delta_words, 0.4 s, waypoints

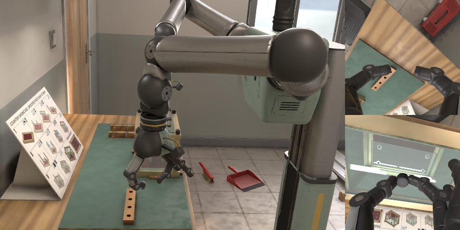R -36 453 1322, 1 100 1, 32 1 -95, 14, tips 0 -16 144, 23 78 145, 0 15 146, -23 77 145. L -29 437 775, 0 100 1, -78 0 -62, 34, tips 0 27 129, 23 -102 129, 0 -25 131, -23 -100 131. Base. Camera 656, 2 32 95, 100 -5 0

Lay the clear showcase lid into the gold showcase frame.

R right 2 down 5 away 2 tipnear 1 tipleft 1 close 13t500517493i500500500m500476489r500500500 L right 0 close 1t500500500i500500500m500500500r500496496 B500500500
